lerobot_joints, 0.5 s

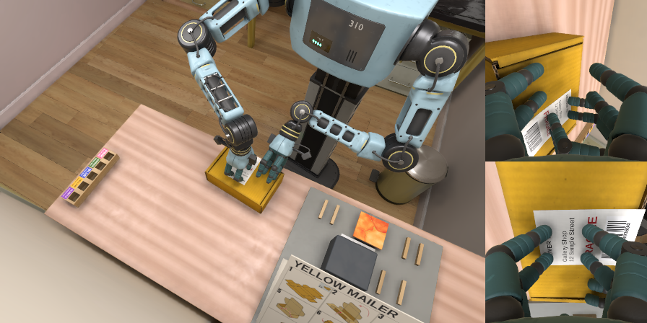R joints 69 27 -90 93 69 -81 -118, 454 -66 85, 3 0 -100, -99 -11 -3, 31, tips 18 -23 131, 19 25 131, -19 25 131, -19 -24 131. L joints 21 19 -73 115 -25 -91 -104, 422 19 105, 78 6 -62, 62 5 79, 48, tips 19 32 131, 19 -31 131, -19 -32 131, -19 33 131. Torso joints 803. Base. Camera 776 195 911, -38 -29 -88, -61 79 0
{"right_j1.pos": 68.6, "right_j2.pos": 26.5, "right_j3.pos": -89.8, "right_j4.pos": 93.1, "right_j5.pos": 68.6, "right_j6.pos": -81.1, "right_j7.pos": -117.8, "right_grip.pos": 28, "right_thumb_x.pos": 18.3, "right_thumb_y.pos": -22.6, "right_thumb_z.pos": 130.8, "right_index_x.pos": 18.6, "right_index_y.pos": 24.8, "right_index_z.pos": 130.9, "right_middle_x.pos": -18.6, "right_middle_y.pos": 25.2, "right_middle_z.pos": 131.1, "right_ring_x.pos": -18.6, "right_ring_y.pos": -23.6, "right_ring_z.pos": 130.7, "left_j1.pos": 20.5, "left_j2.pos": 19.1, "left_j3.pos": -72.7, "left_j4.pos": 115.1, "left_j5.pos": -25.3, "left_j6.pos": -90.9, "left_j7.pos": -104.2, "left_grip.pos": 43, "left_thumb_x.pos": 18.9, "left_thumb_y.pos": 32.4, "left_thumb_z.pos": 130.7, "left_index_x.pos": 18.6, "left_index_y.pos": -31.5, "left_index_z.pos": 130.9, "left_middle_x.pos": -18.6, "left_middle_y.pos": -31.6, "left_middle_z.pos": 130.9, "left_ring_x.pos": -18.6, "left_ring_y.pos": 32.8, "left_ring_z.pos": 131.1, "t1.pos": 803.1, "forward.pos": 0.0, "left.pos": 0.0, "turn_left.pos": 0.0}

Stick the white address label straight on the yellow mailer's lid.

{"right_j1.pos": 68.6, "right_j2.pos": 24.2, "right_j3.pos": -89.4, "right_j4.pos": 88.3, "right_j5.pos": 68.9, "right_j6.pos": -80.7, "right_j7.pos": -118.7, "right_grip.pos": 30, "right_thumb_x.pos": 18.0, "right_thumb_y.pos": -24.7, "right_thumb_z.pos": 131.5, "right_index_x.pos": 18.6, "right_index_y.pos": 24.0, "right_index_z.pos": 131.0, "right_middle_x.pos": -18.6, "right_middle_y.pos": 23.2, "right_middle_z.pos": 131.5, "right_ring_x.pos": -18.6, "right_ring_y.pos": -24.4, "right_ring_z.pos": 130.9, "left_j1.pos": 20.6, "left_j2.pos": 19.0, "left_j3.pos": -72.6, "left_j4.pos": 114.8, "left_j5.pos": -25.1, "left_j6.pos": -90.7, "left_j7.pos": -104.3, "left_grip.pos": 46, "left_thumb_x.pos": 18.9, "left_thumb_y.pos": 32.6, "left_thumb_z.pos": 130.7, "left_index_x.pos": 18.6, "left_index_y.pos": -34.5, "left_index_z.pos": 131.7, "left_middle_x.pos": -18.6, "left_middle_y.pos": -34.5, "left_middle_z.pos": 130.9, "left_ring_x.pos": -18.6, "left_ring_y.pos": 32.4, "left_ring_z.pos": 131.1, "t1.pos": 802.4, "forward.pos": 0.0, "left.pos": -0.1, "turn_left.pos": 0.0}
